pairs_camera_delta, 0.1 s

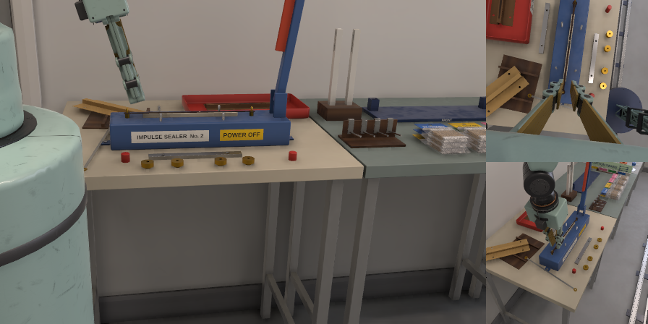R -237 -156 1173, 22 89 39, 20 35 -91, 20. Base. Camera 408, 4 -93 -36

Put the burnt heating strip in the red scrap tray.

position x=+0 y=-3 z=+7 rotation rx=+0.9 ry=+0.6 rz=-1.4 | base forward=+0 left=+0 turn_left=+0.0
